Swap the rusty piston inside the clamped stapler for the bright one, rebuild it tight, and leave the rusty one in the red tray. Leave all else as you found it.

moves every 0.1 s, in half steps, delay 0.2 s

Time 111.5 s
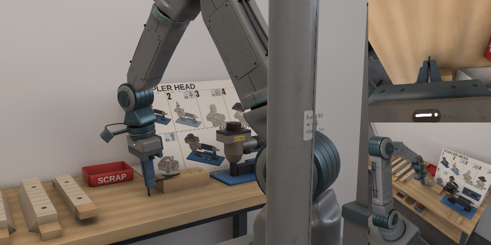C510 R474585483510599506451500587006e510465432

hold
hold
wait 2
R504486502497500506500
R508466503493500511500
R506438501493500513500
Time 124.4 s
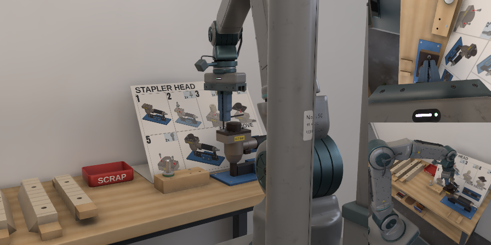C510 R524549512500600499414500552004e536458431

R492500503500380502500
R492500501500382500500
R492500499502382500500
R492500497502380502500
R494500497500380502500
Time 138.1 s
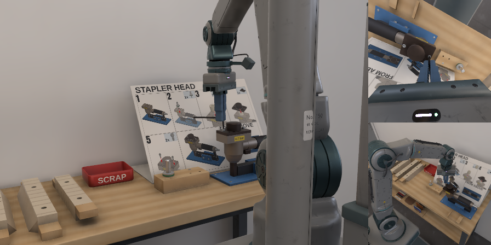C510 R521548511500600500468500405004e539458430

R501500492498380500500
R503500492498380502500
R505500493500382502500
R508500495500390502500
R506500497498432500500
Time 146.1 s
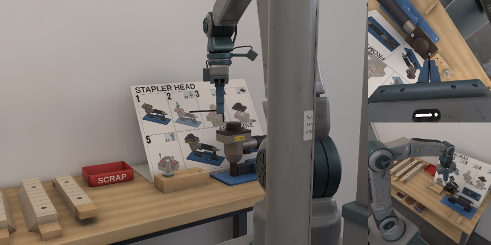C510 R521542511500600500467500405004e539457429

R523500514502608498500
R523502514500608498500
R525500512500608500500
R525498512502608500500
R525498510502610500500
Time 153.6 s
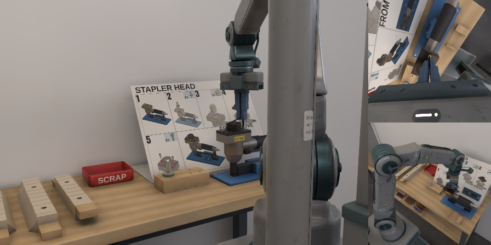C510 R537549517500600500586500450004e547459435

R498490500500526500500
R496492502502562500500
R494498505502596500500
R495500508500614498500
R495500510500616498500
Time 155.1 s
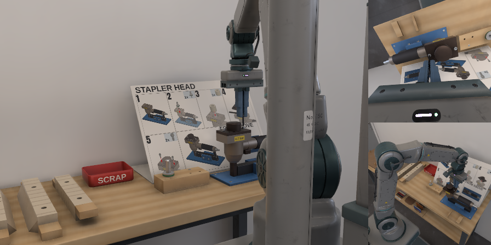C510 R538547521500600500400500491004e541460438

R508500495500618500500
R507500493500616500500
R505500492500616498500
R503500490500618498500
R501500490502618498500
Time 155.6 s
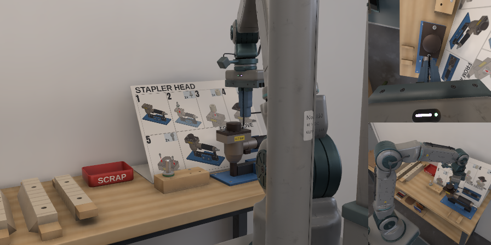C510 R540547520500600500447500585004e539460437

R501498492502616500500
R497498492500616500500
R495500490500616498500
R493502493500616498500
R493500495502610500500
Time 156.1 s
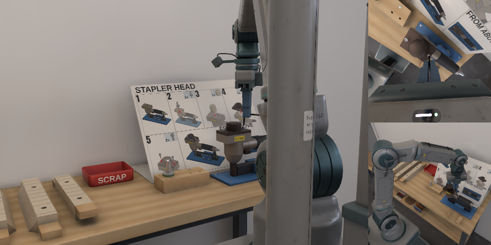C510 R540547518500600500551500586004e537459434

R496502498500570500500
R498502498
hold
R500502500500500500500
R500506500
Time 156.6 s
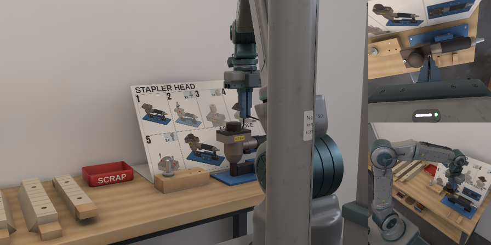C510 R539548517500600500592500539004e535459434

R500508500
R500506500
hold
hold
R500504502500488500500
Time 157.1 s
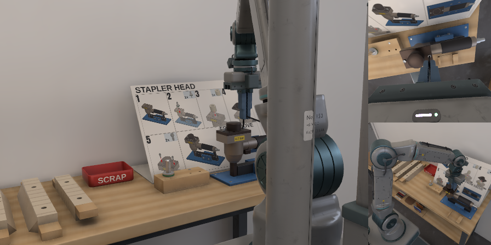C510 R539548517500600500592500538004e535459434

R502502502500476500500
R502502502500474500500
R502502502500482500500
R500500500500508500500
R498500500500534500500
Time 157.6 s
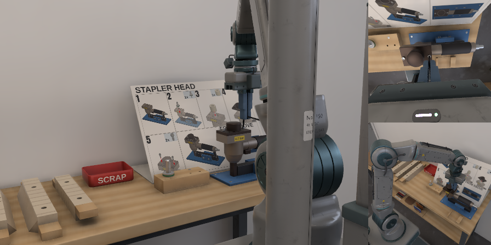C510 R539548517500600500586500552004e535459434

R496500498500540498500
R496500500500534498500
R498500500502528500500
R498500500502520502500
R500502500500496500500
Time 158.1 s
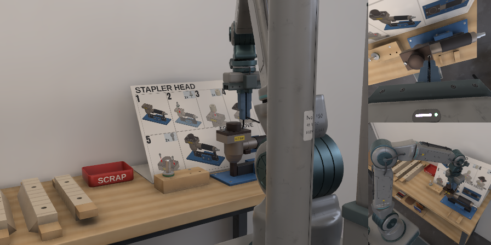C510 R539548517500600500597500525004e534459434

R502504502500472500500
R502502502500474500500
hold
R500502500
hold
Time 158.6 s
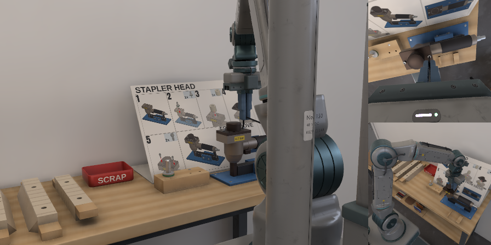C510 R539549517500600500594500535004e535459434

R500502500500492500500
R504500502500454500500
R506500503500412502500
R507500505498394502500
R507500507500390500500
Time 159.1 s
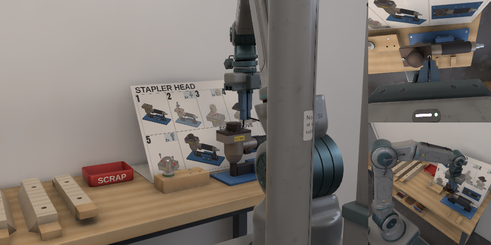C510 R540549517500600500577500564004e536459434

R505500508500390500500
R503500510500390500500
R501500510500390500500
R499500510500390500500
R497500510500390502500
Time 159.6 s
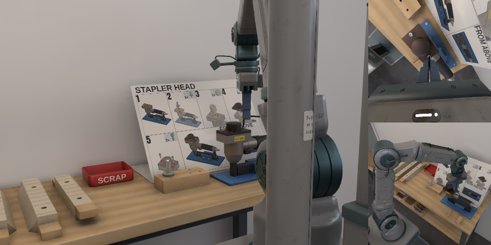C510 R540549519500600500484500599004e538460436

R497500508500390502500e517502507
R495500508500390500500
R493500507500390500500
R492500505500390500500
R492500503502390502500
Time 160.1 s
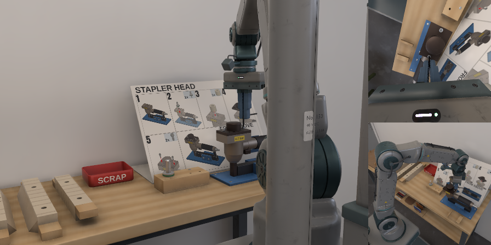C510 R539549521500600499407501537004e541461438

R492500501500390502500
R492500501500390502500
R492500499500390500500
R492500497502390502500
R493500495500388502500
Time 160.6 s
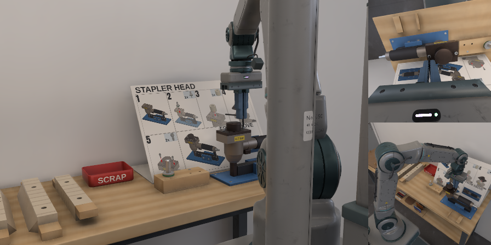C510 R537549521500600499421500439004e543460438

R495500492500388502500
R497500492500390500500
R499500492500390500500
R501500492500390502500
R503500492498390502500
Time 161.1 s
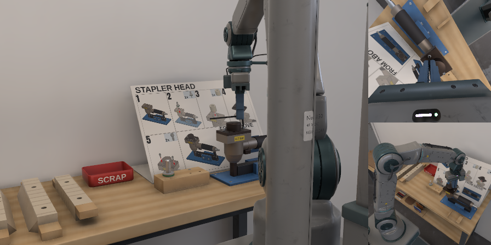C510 R536549518501600500513500401004e545460436

R505500492500390500500
R505500493500398500500
R504500498500436500500
R502500500498476500500
hold
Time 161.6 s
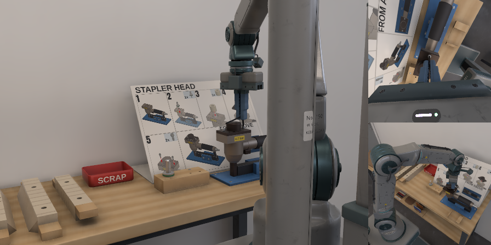C510 R537549517500600500585500448004e547459434

hold
R500494500500510500500
R498490502502526500500
R496492504502562500500
R492496505500596500500
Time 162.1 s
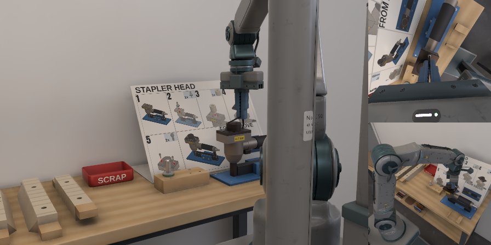C510 R537547517500600500581500442004e547459434

R495500507500612500500
R497500508500616498500
R499500510500618498500
R501500512500618498500
R503500510502616500500
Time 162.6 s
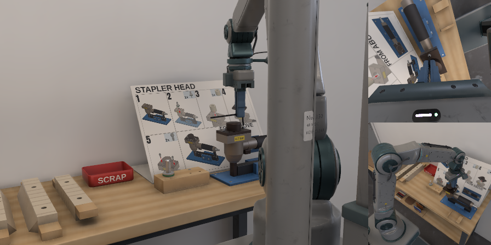C510 R536547519500600500494500400004e545460436

R505500508502616500500
R507500505500616500500
R508500505500616500500
R510500503500618498500
R510498501500618498500
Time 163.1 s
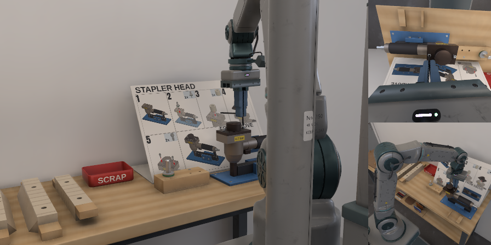C510 R537547521500600500405500470004e542460437

R508500501502616500500
R508500497502616500500
R507500493500618500500
R507500493500618498500
R507500493500616498500
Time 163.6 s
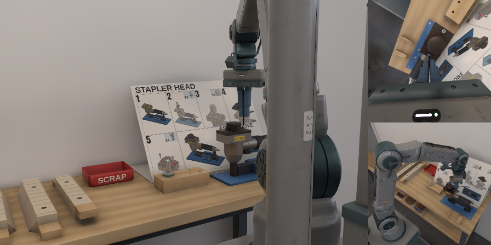C510 R540547520500600500430500571004e540460437

R503500492500616500500
R501500490502616500500
R499500490502616498500
R497498490500618498500
R495500490500618500500
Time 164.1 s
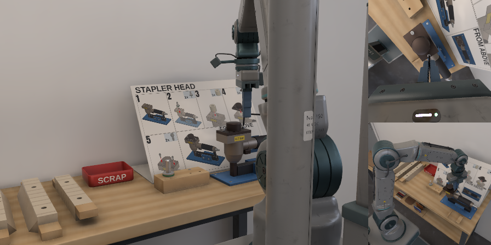C510 R540547518500600500521500598004e538459435

R493500493500616500500
R493500495500608498500e498498496
R496502498500568498500
R498502500500524500500
R498502500500504500500
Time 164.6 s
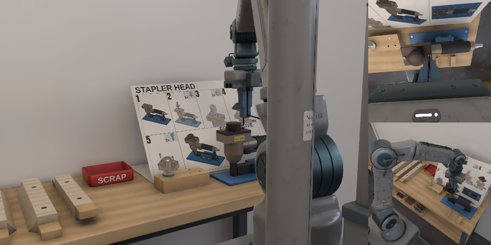C510 R539547517500600500592500539004e536459434

R500502500
R500504500
R500508500
hold
hold
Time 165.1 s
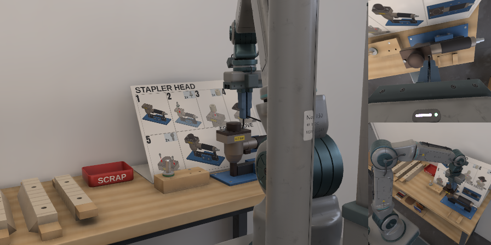C510 R539548517500600500592500539004e536459434

R500504500500488500500
R502502500500478500500
R502502500498474500500
R502500502498480500500
R500500500500508500500
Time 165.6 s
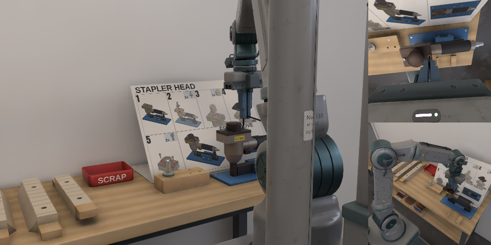C510 R539548517500600500587500550004e537459434

R498500498502534500500
R496500498502540500500
R498500500500536500500
R498500500500530500500
R498500500500520500500
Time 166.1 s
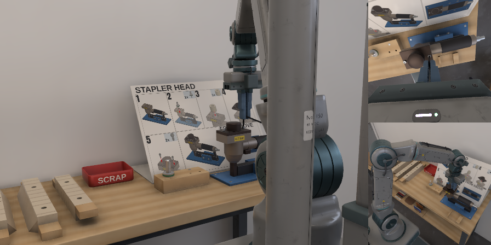C510 R539548516500600500596500529004e536459434

R500502500500494500500
R502504502500470500500
R502504502500474500500
hold
hold
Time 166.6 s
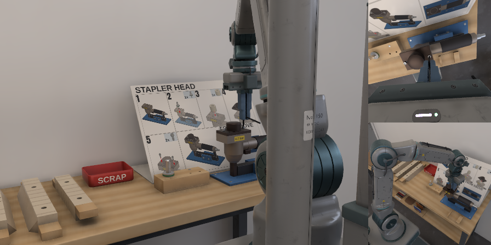C510 R539549517500600500594500535004e536459434

R504500502500454502500
R506500503500408502500
R507500505500392500500
R505500508500390500500
R505500508500390500500
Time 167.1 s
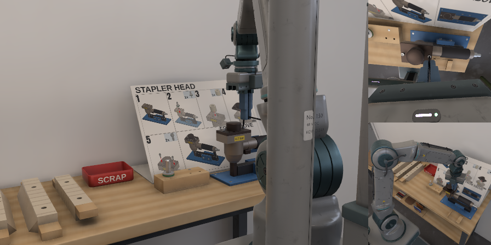C510 R540549517500600500562500578004e537459434

R503500510500390502500
R501500510500390500500
R499500510500390500500
R497500508500390500500
R495500508500390502500
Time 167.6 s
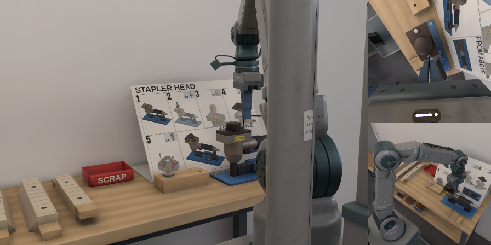C510 R540549520500600500464500593004e539460437

R495500507500390502500
R493500507500390500500
R492500505500390500500
R492500503500390502500
R492500501500390502500
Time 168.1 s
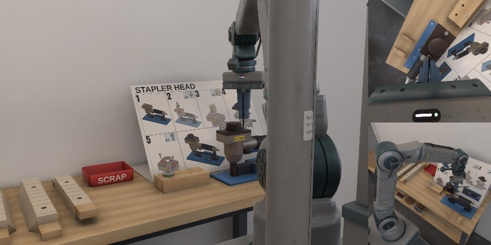C510 R538549521500600500400500507004e541460438

R492500499500390500500
R492500497500388500500
R492500497500388502500
R493500495500390502500
R495500492500390502500
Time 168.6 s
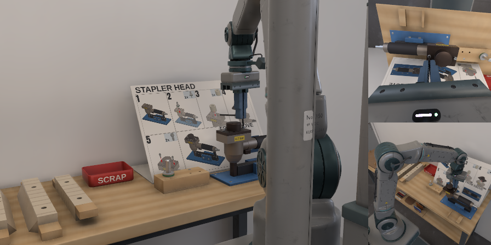C510 R536548520500600500436500423004e543460438

R497500492500390502500
R499500492500390502500
R501500492500390500500
R503500492500390500500
R505500493498390500500
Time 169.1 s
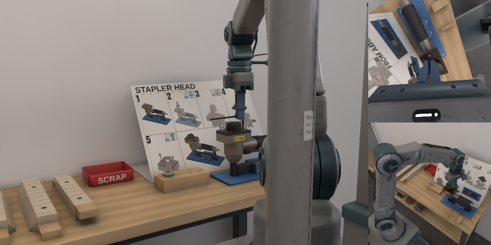C510 R536548518500600500533500406004e546459435

R505500493498396500500
R504500498500436500500
R502500500500478500500
R500500500500496500500
hold
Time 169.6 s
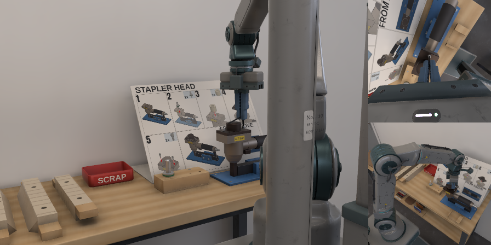C510 R537548517500600500586500449004e547459435

R500500500500502500500
R498494500500510500500
R498490502500524500500
R496492504500562500500
R495496507500598500500
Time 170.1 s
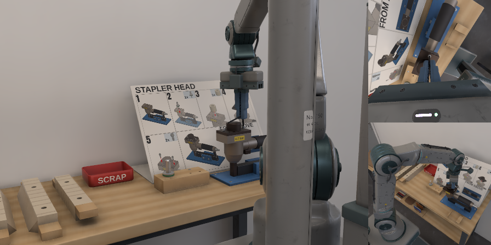C510 R537547517500600500582500442004e547459434

R495500508500612500500
R495500508502616498500
R499500508502616498500
R501500510500616500500
R505500510500616500500
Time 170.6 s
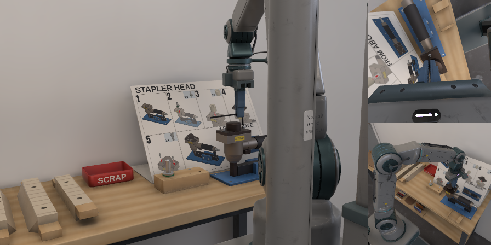C510 R535547519500600500494500400004e544459436

R505500510500618500500e499502508
R507500505502618498500
R510500505500616498500
R508500503500616500500
R508500501502618500500
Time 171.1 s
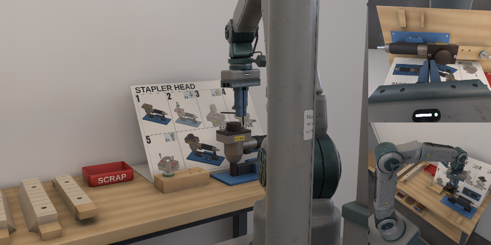C510 R537547521500600500409500459004e543460438

R510498499502618498500
R510498497500616498500
R508500495500616500500
R507500493502616500500
R505500492502616500500
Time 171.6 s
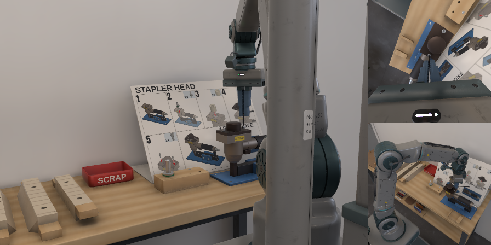C510 R540547521500600500422500563004e541460437

R505500490500618500500
R503500490500618498500
R499500490500616498500
R495500490500616500500
R495500492500618500500
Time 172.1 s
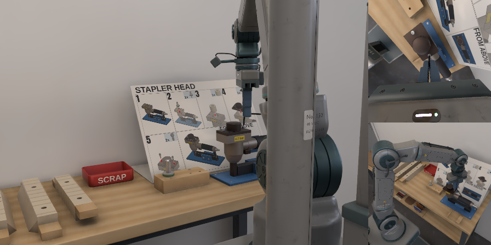C510 R540547518500600500521500598004e538459435

R495500494500618498500
R493500495500608498500
R496502496500568498500
hold
R498502500500504500500
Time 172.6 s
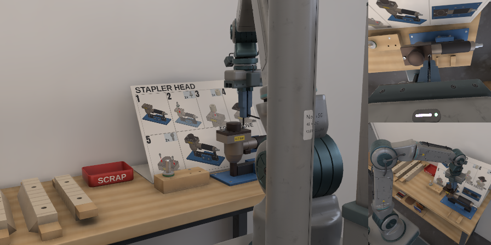C510 R539547516500600500592500540004e536459434

R500502500
R500506500
R500508500
hold
hold
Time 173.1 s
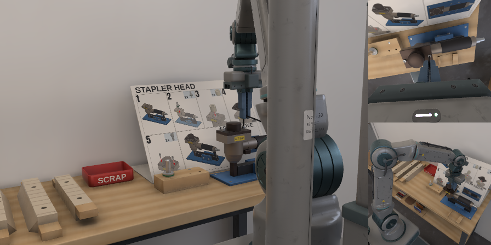C510 R539548517500600500592500538004e536459434

R500504500500488500500
R502502502500476500500
R502500502500474500500
R502498500500482500500
R500498500500508500500
R498500498500534500500
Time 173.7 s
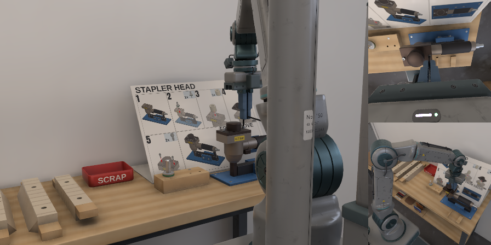C510 R539548517500600500586500552004e536459434

R496500498500540500500
R496500498500536500500
R498500500500530500500
R498500500500520500500
R500502500500494500500
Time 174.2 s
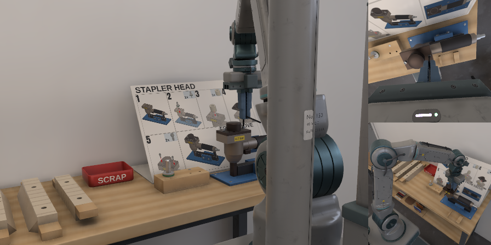C510 R539548516500600500596500526004e536459434

R502504502500470500500
R502502502500474500500
hold
hold
R504500502500454502500
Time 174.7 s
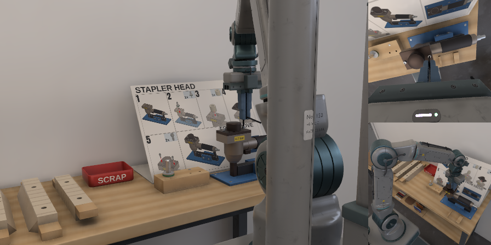C510 R539548517500600500594500535004e536459434

R506500503500408502500
R507500505500392500500
R507500507500390500500
R505500508500390502500
R503500510500390502500
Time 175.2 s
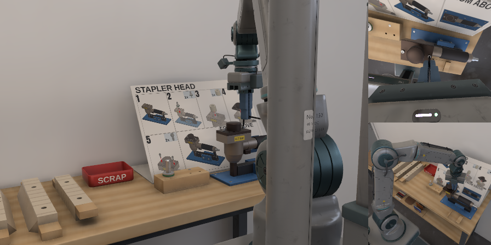C510 R540548517500600500554500584004e538459435

R501500510500390500500
R499500510500390500500
R497500508500390500500
R495500508500390500500
R495500507500390502500
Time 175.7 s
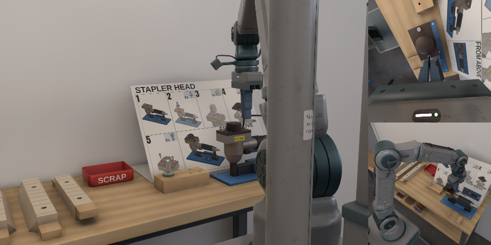C510 R540548520500600500455500589004e540460437

R493500507500390502500
R492500505500390502500
R490500503500390500500e514500501
R492500501500390500500
R492500499500390502500
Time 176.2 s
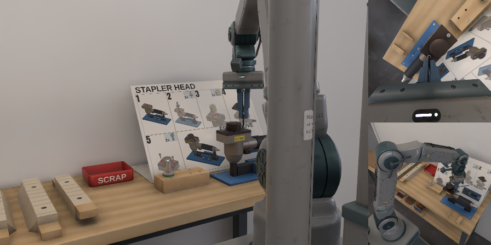C510 R538548521500600499400500507004e542460438

R492500497500388502500
R492500495500388502500
R493500495500390502500
R495500492500390502500
R497500492500390500500
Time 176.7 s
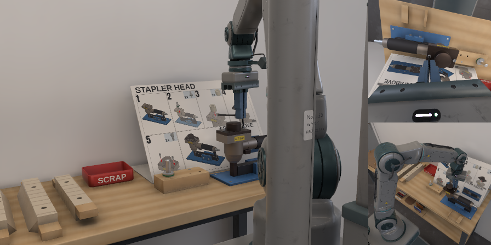C510 R536548520500600500444500417004e545460437

R499500492500390500500
R501500492498390502500
R503500492498390502500
R505500493500390500500
R505500493500396500500
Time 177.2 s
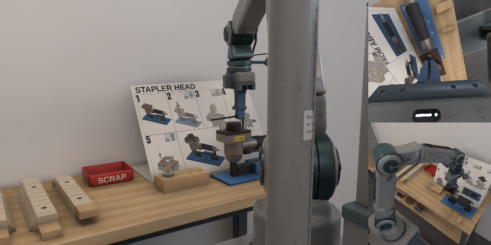C510 R536548517500600500552500414004e547459435

R504500498500436500500
R502502500500478500500
R500502500500496500500
hold
R500500500500502500500
